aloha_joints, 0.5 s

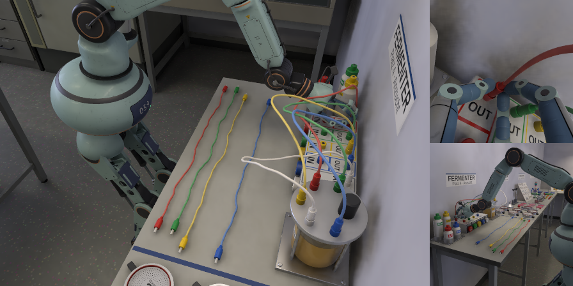R joints -4 50 95 4 -37 80, 734 46 109, 90 3 -43, 9 -99 12, 11, tips 0 -18 145, 10 8 144, -7 7 143. Torso joints 289. Base. Camera 602 -827 756, -23 69 -69, 95 31 -1
[-0.071, 0.880, 1.655, 0.067, -0.646, 1.390, 0.08, 0.000, -0.018, 0.145, 0.010, 0.008, 0.144, -0.007, 0.007, 0.143, 0.289, 0.000, 0.000, 0.000]

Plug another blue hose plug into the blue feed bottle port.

[-0.071, 0.879, 1.658, 0.067, -0.647, 1.389, 0.22, 0.000, -0.024, 0.147, 0.021, 0.011, 0.147, -0.020, 0.012, 0.147, 0.289, 0.000, 0.000, 0.000]
